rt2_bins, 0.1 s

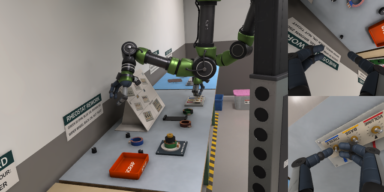R 527 -214 34, -1 0 -100, -21 98 0, 12, tips 0 -15 129, 12 14 131, -12 14 131. L 345 557 229, 31 39 -87, -94 24 -23, 56, tips 0 37 134, 12 -36 136, -12 -36 136. Base. Camera -673 1132 572, 78 -56 -28, -61 -79 -9

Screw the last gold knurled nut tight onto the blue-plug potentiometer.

0 128 128 127 127 128 172 230 128 128 128 128 128 128 128 128 128 128 128 128 128 128 128 144 128 128 128 128 128 128 128 128 128 128 128 128
